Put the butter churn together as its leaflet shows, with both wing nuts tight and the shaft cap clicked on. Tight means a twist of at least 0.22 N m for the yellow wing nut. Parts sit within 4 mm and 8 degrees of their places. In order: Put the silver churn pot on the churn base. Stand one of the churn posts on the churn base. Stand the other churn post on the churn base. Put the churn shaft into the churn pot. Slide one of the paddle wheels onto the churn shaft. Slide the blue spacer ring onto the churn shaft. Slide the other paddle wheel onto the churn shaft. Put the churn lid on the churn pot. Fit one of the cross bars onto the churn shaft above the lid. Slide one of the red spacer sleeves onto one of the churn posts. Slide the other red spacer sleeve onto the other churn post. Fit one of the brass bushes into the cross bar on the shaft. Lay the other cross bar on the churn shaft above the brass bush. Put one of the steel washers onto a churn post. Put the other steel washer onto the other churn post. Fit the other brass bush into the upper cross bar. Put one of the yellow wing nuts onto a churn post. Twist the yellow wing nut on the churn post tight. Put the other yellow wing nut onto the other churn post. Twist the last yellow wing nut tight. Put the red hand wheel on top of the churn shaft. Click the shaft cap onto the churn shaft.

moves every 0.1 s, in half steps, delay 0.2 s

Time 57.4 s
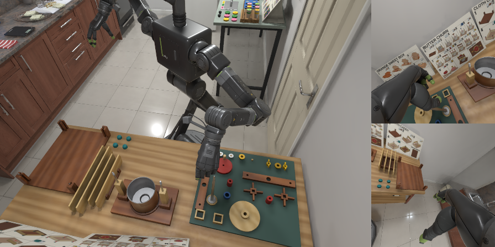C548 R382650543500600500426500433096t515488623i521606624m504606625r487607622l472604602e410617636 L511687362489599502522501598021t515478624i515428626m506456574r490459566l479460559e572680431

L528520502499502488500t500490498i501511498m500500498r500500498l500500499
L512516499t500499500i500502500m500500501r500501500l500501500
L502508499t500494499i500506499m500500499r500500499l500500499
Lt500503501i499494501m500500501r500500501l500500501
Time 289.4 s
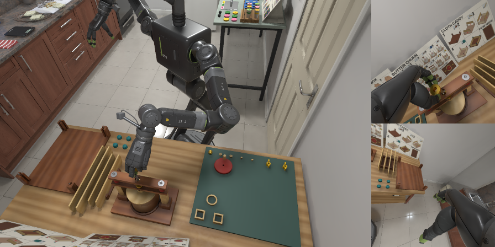C548 R382650542500600500426500433096t515488623i521606624m504606625r487607622l472604602e410617636 L445686365486599505531500595024t515474625i524435626m506435625r489457556l478458551e531665407

hold
hold
hold
hold
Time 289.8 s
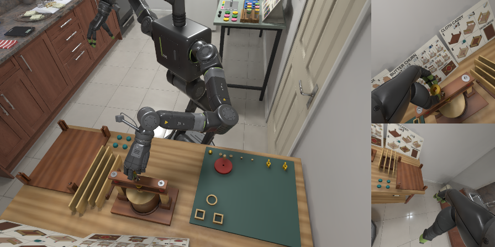C548 R382650543500600500426500433096t515488623i521606624m504606625r487607622l472604602e410617636 L444687364485599504531501595024t515474625i524435626m506435625r489457556l478458551e531666407

Lt500485496m501506498
L502500499
hold
hold
hold
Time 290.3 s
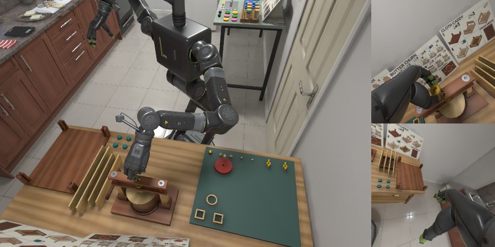C548 R382650542500600500426500433096t515488623i521606624m504606625r487607622l472604602e410617636 L444687364485599504531501595024t514474624i524435626m507434626r489457556l478458551e531666407

L501502502
L501506502498500497500t503485496
L498510501495500496500
L498510501
L498510501496500498500
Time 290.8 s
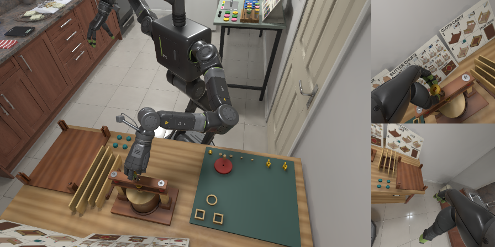C548 R382650542500600500426500433096t515488623i521606624m504606625r487607622l472604602e410617636 L445688364487599503531502595024t515474624i524435626m507434626r489457556l478458551e531666407

L500510500
L500512500
L500512500
L500510500
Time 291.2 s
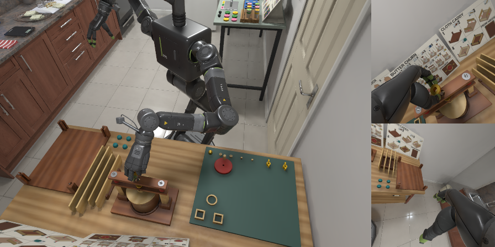C548 R382650543500600500426500433096t515488623i521606624m504606625r487607622l472604602e410617636 L444690364488599501531503595024t515474624i524435626m507434626r489457556l478458551e531667407

L499510498
L499510498
L500510500
L500510500
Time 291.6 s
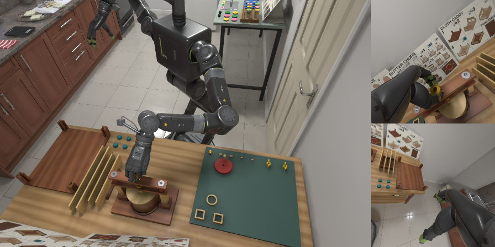C548 R382650543500600500426500433096t515488623i521606624m504606625r487607622l472604602e410617636 L444693364488599501531503595024t515474624i524435626m507434626r489457556l478458551e531668408

L500510500
L500512500
L500512500
L500512500
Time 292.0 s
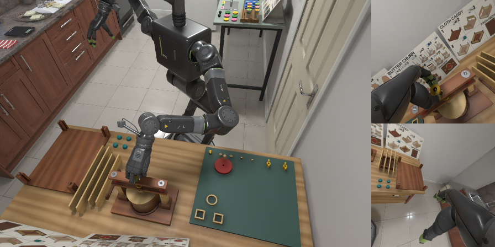C548 R382650543500600500426500433096t515488623i521606624m504606625r487607622l472604602e410617636 L444695364488599501531503595024t515474624i524435626m507434626r489457556l478458551e532669408

L499510498
L499510498
L500510500
L500510500
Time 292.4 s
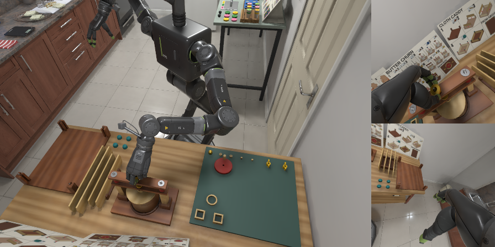C548 R382650543500600500426500433096t515488623i521606624m504606625r487607622l472604602e410617636 L444698364488599501531503595024t515474624i524435626m507434626r489457556l478458551e532670408

L502510499
L499508498
L500504500
L500500500
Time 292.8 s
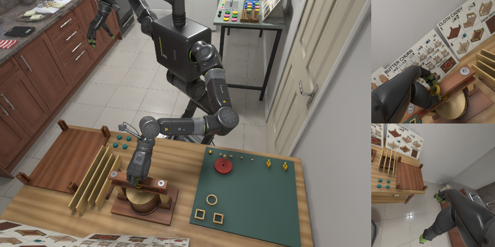C548 R382650543500600500426500433096t515488623i521606624m504606625r487607622l472604602e410617636 L444700364488599501531503595024t515474624i524435626m507434626r489457556l478458551e532671409

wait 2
Lt501493498i499505499m500503499
Lt499500500i500501500m500501500
Lt500501500i500499500m500499500
Lt500501500i500498500m500498500
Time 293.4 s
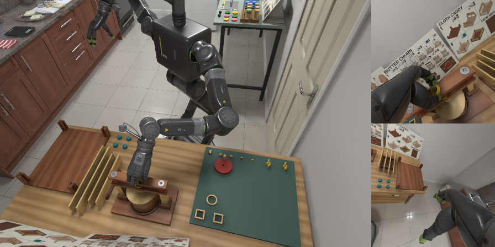C548 R382650543500600500426500433096t515488623i521606624m504606625r487607622l472604602e410617636 L444700364488599501531503595026t515476625i524434626m507434626r489457556l478458551e532671409

Lt500501500i500497500m500497500
Lt500502500i500497500m500497500
Lt500507500i500491500m500492500r500502504l500501503
Lm500492500
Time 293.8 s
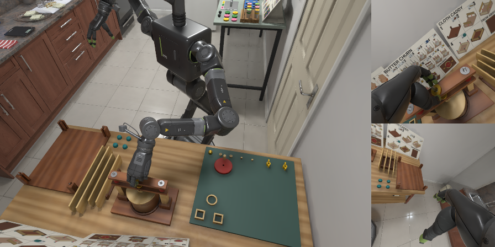C548 R382650543500600500426500433096t515488623i521606624m504606625r487607622l472604602e410617636 L444700364488599501531503595032t515477625i524431626m507431626r489457556l478458551e532671409

Lr500502507l501502506
Lt500501500r500500504l501500504
Lr500500504
Ll500500502
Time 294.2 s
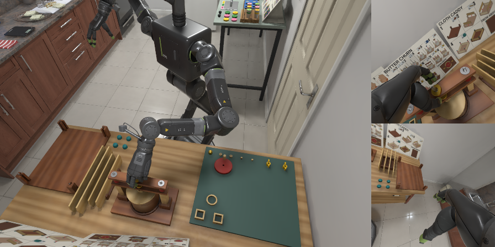C548 R382650543500600500426500433096t515488623i521606624m504606625r487607622l472604602e410617636 L444700364488599501531503595044t515483625i524424626m507423626r490459562l478460557e532671409

Lr500500502
Lr500500502
Ll501500501
L500498500r500501501
L500488500
L500470500l500501501
L500448500
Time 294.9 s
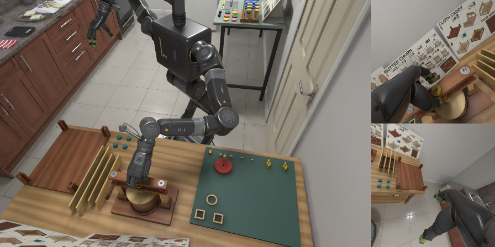C548 R382650543500600500426500433096t515488623i521606624m504606625r487607622l472604602e410617636 L444700364488599501531503595044t515483625i524424626m507423626r490459566l479460559e532671409

L504430502
L516436506500496500500
L536458509500490497500
L564486514500482497500e548480502
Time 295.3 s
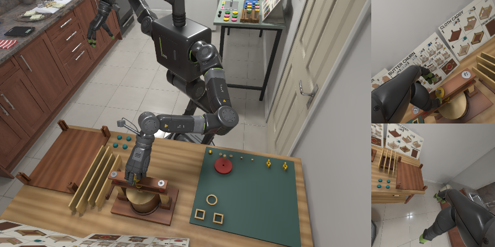C548 R382650543500600500426500433096t515488623i521606624m504606625r487607622l472604602e410617636 L445688364487599501530503595044t515483625i524424626m507423626r490460566l478461560e531667407

L590502520500476497500
L609514526500470497500
L615516527502468499500
L615520527500468497500
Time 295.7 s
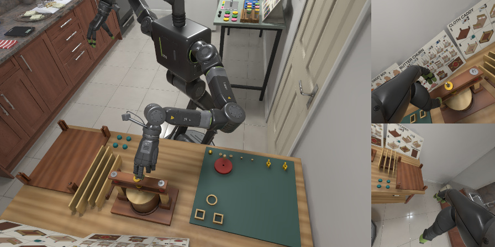C548 R382650542500600500426500433096t515488623i521606624m504606625r487607622l472604602e410617636 L458687367489599499518503598044t515483625i524424626m507423626r490460566l478461560e545663409

L613526528500468497500
L611534529502468496500
L609536526503470498500
L611538525502470496500
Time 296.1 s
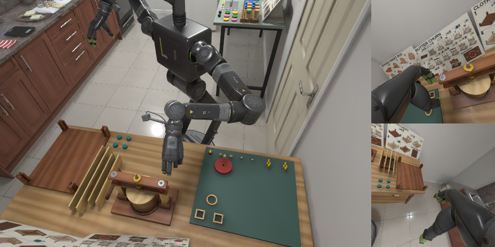C548 R382650543500600500426500433096t515488623i521606624m504606625r487607622l472604602e410617636 L484693373491599497493503600044t515483625i524424626m507423626r490460566l478461560e564655416

L609538526502470496500
L609538526502468496500
L609536526503468498500e545418554
L609536526503470498500e538426554
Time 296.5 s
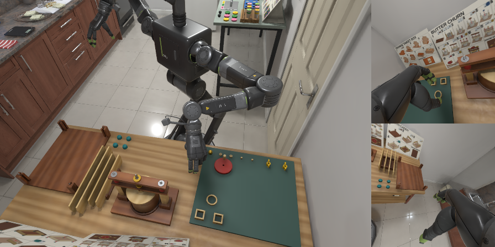C548 R382650543500600500426500433096t515488623i521606624m504606625r487607622l472604602e410617636 L506700378493600496473502596044t515483625i524424626m507423626r490460566l478461560e577638426

L609536526503470498500
L611538525500468497500
L611538525500468497500
L611538525503468498500
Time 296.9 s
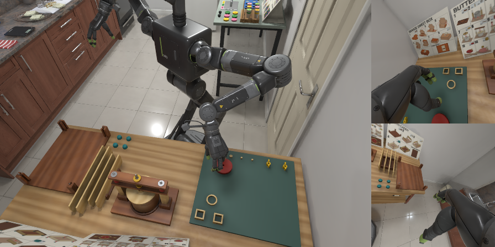C548 R382650543500600500426500433096t515488623i521606624m504606625r487607622l472604602e409617636 L525707383495600496456501590044t515483625i524424626m507423626r490460566l478461560e583625436

L609536526503470498500
L609536526503470498500
L609536526502470496500
L609536526503468498500
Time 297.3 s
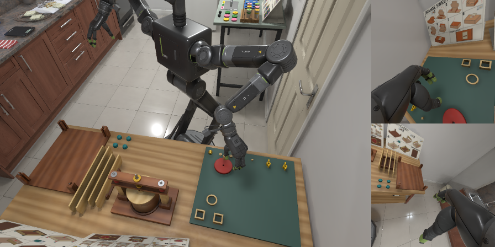C548 R382650543500600500426500433096t515488623i521606624m504606625r487607622l472604602e409617636 L547715388496600496438501578044t515483625i524424626m507423626r490460566l478461560e585617443

L609538526503468498500
L611536525502468499500
L611536525502470499500
L611536525502470499500
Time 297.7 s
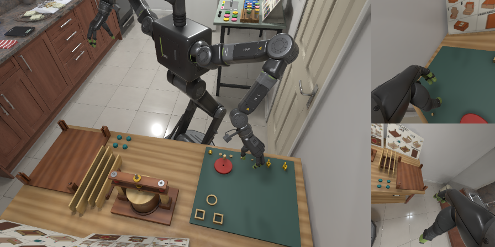C548 R382650543500600500426500433096t515488623i521606624m504606625r487607622l472604602e409617636 L569722394498600498423500563044t515483625i524424626m507423626r490460566l478461560e586614447

L609536526503470498500
L609536526503468498500
L609536526503468498500
L605536524503470498500
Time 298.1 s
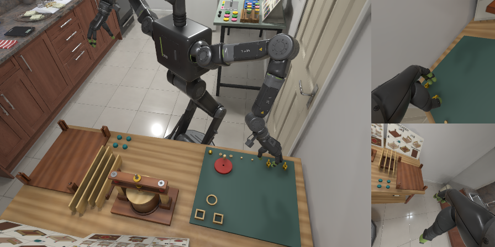C548 R382650543500600500426500433096t515488623i521606624m504606625r487607622l472604602e409617636 L591730399499600499411499546044t515483625i524424626m507423626r490460566l478461560e586615447

L594534522502474499500
L573534517502478499500
L545534512502486499500
L521526505
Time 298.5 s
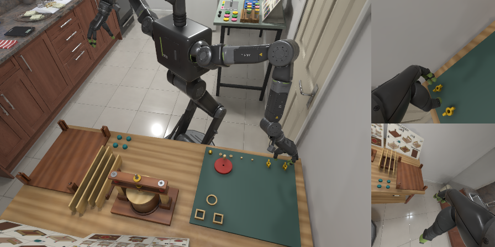C548 R382650543500600500426500433096t515488623i521606624m504606625r487607622l472604602e409617636 L613738404499600500404499527044t515483625i524424626m507423626r490460566l478461560e587619444

L506514501
hold
hold
hold
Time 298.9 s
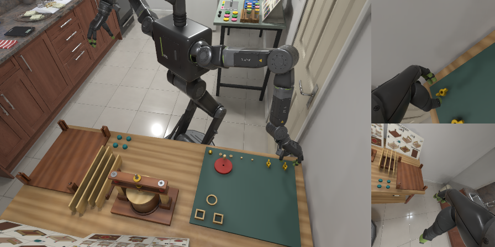C548 R382650542500600500426500433096t515488623i521606624m504606625r487607622l472604602e409617636 L616742405499600501403499524044t515483625i524424626m507423626r490460566l478461560e586623442

hold
hold
L497496500
hold
L497496500
L497496500
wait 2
L497508500499500498500t500495500i500506500m499506500
L497522500t500495499i499504499m499503499
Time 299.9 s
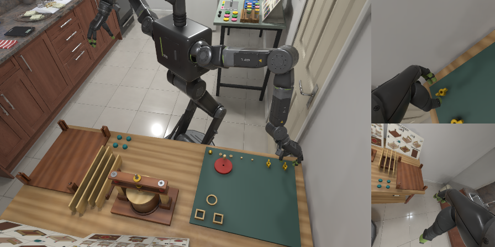C548 R382650543500600500426500433096t515488623i521606624m504606625r487607622l472604602e409617636 L615742405500600501403499524044t515483625i524424626m507423626r490460566l478461560e586622442

L496534501t500498500
L497540500t500498499i500503499m500502499
L497536500t500493499i500505499m500505499r500500499l501499499
L497528500t500499500i500499500m500500501r500500501l501500500
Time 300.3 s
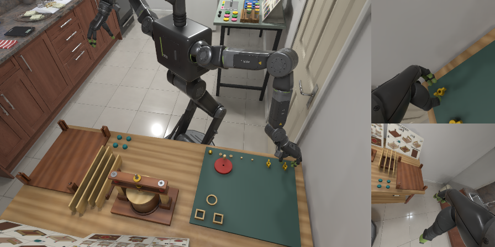C548 R382650543500600500426500433096t515488623i521606624m504606625r487607622l472604602e409617636 L615747405500600500403500524036t515479624i523428625m506427625r490460566l478461560e586627439

L497514500t500495500i500501500m500502500r500500499l500500499
Lt500503501i500498501m500499501r500500501l500500501
hold
hold
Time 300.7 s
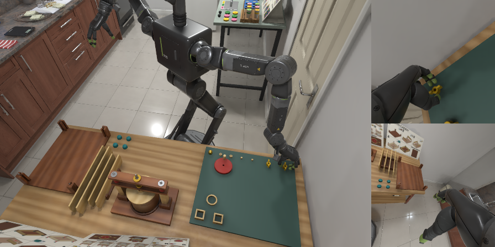C548 R382650542500600500426500433096t515488623i521606624m504606625r487607622l472604602e409617636 L615752405500600500403500524030t515474624i524430625m506429625r490460565l479461559e585631437

hold
L498498501t500494500i500505500m500506500
Lt500494500
Li500505500m500506500
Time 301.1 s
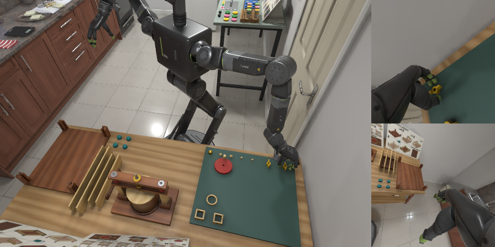C548 R382650543500600500426500433096t515488623i521606624m504606625r487607622l472604602e409617636 L615752405500600500403500524028t515475625i524431625m506432626r490460566l479461560e585631437

Lt500495500i500505500m500506500
Lt500496500i500505500m500506500
Lt500496500i500505500m500506500
Lt500495500i500505500m500506500
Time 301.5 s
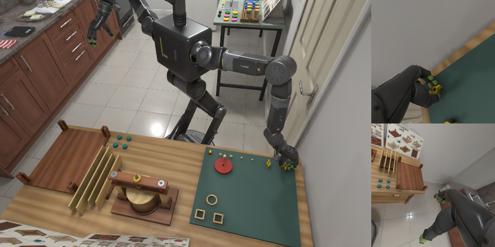C548 R382650543500600500426500433096t515488623i521606624m504606625r487607622l472604602e409617636 L615752405500600500403500524017t515469625i524437626m506438626r490460566l479461560e585631437

Lt499500500i500506500m500501499
Lt500496498i500502499m500503498
Lt501489496i499504498m500505497r500500498l500500498
L497498500t502482494i499505497m500508496r500500497l501500497
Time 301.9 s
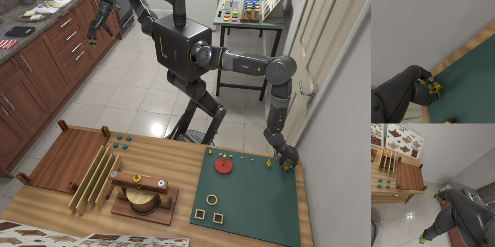C548 R382650543500600500426500433096t515488623i521606624m504606625r487607622l472604602e409617636 L615752405500600500403500524014t515470625i524441626m506441626r490460566l479461560e585631437

Lt501486496i499505498m500507497
Lr500500497l501499497
Li499506498r500500497
Ll500500498
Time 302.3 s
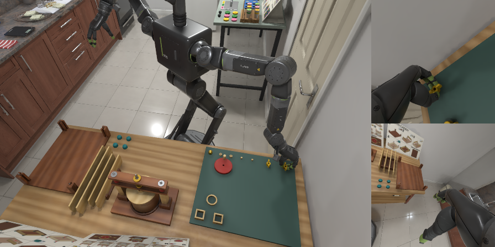C548 R382650543500600500426500433096t515488623i521606624m504606625r487607622l472604602e409617636 L615752405500600500403500524012t515467624i524440625m507441625r490460563l479460556e585631437

Lr500500497l500500498
Lt501487496i498507498l500500498
L497494500t501486496r500499497l500499498
L497476500m499507497r500499497l500499498
L494458499t502485496l500499498
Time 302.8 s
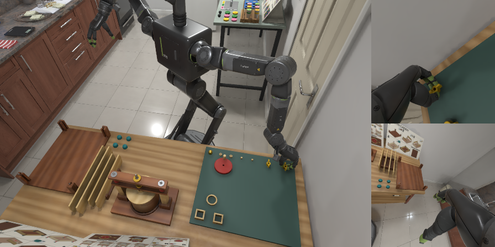C548 R382650543500600500426500433096t515488623i521606624m504606625r487607622l472604602e409617636 L615752405500600500403500524012t515467624i524440625m507441625r490460559l479460554e585631437

L480446497500504500500m499508497r500499498l500499498
L459446495500508500500i499508497
L430452488500512500500t501485495r500498499
L404456482500518500500t500484494i499509497
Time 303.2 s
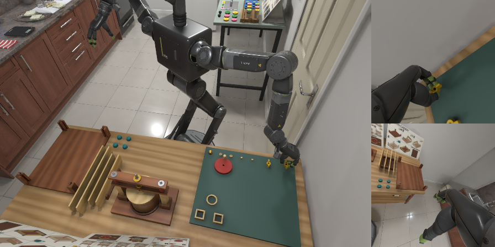C548 R383650543500600500426500433096t515488623i521606624m504606625r487607622l472604602e409617636 L612743404500600500404500526011t516467624i524440625m506442625r490459556l478458551e586624441

L387458479500522500500t500483494
L383458480500522500500
L383460480500522500500
L385460479500522500500
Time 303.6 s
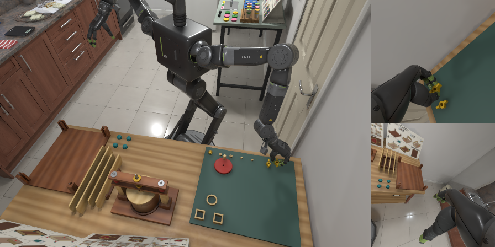C548 R382650543500600500426500433096t515488623i521606624m504606625r487607622l472604602e409617636 L595736401500600500407500537011t516467624i524440625m506442625r490457556l478458551e586619444

L385460479500522500500
L382460478500522500500e501514492
L380460480501522502500
L383462480501522502500
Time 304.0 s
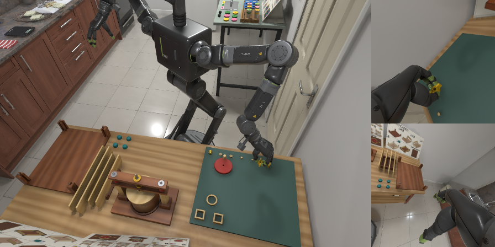C548 R382650543500600500426500433096t515488623i521606624m504606625r487607622l472604602e409617636 L573728397501600500414501550011t516467624i524440625m506442625r490457556l478458551e586620443

L383460480500522500500
L383460477500522500500
L382460478500522500500
L383460477498522501500
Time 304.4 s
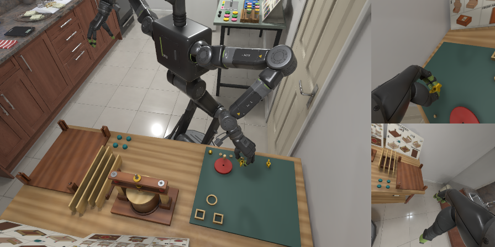C548 R382650543500600500426500433096t515488623i521606624m504606625r487607622l472604602e409617636 L550721393501600500422501563011t516467624i524440625m506442625r490457556l478458551e584626437

L383460480498522501500
L383460480500524500500
L383460480500524500500
L382462478501522502500
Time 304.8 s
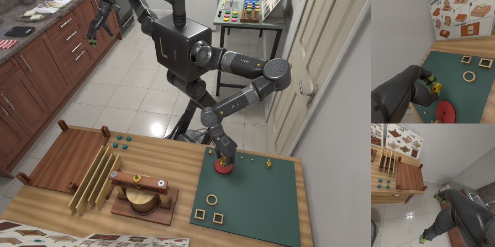C548 R382650543500600500426500433096t515488623i521606624m504606625r487607622l472604602e409617636 L525712388501600499434501575011t516467624i524440625m506442625r490457556l478458551e579638428

L382460478501522502500
L382460478500522500500
L385460479499522498500
L385462479500522500500e403552456
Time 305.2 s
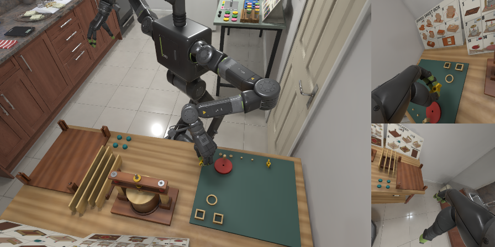C548 R382650543500600500426500433096t515488623i521606624m504606625r487607622l472604602e409617636 L505705385500600500445500583011t516467624i524440625m506442625r490457556l478458551e566653417

L385460479500522500500e402540462
L382460478498522501500e397524465
L383460480498522501500t499484495i498510497
L383460480498522501500e399496476
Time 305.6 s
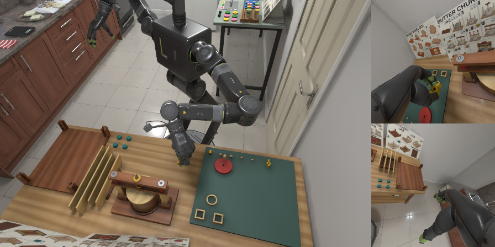C548 R382650543500600500426500433096t515488623i521606624m504606625r487607622l472604602e410617636 L482697381501600500457500591011t516467624i524440625m506442625r490457556l478458551e546662409

L386460481500522500500e403484481
L385460479498522501500
L385468479498522501500
L380476480498524501500
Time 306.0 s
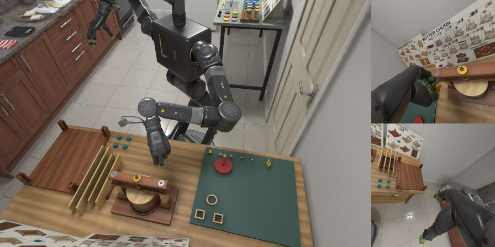C548 R382650543500600500426500433096t515488623i521606624m504606625r487607622l472604602e410617636 L459690377501600500471500596011t515467624i524440625m506442625r490457556l478458551e526660405

L380490480500524500500
L382502478498524501500
L393512480500520503500
L408516482500518503500e428492516
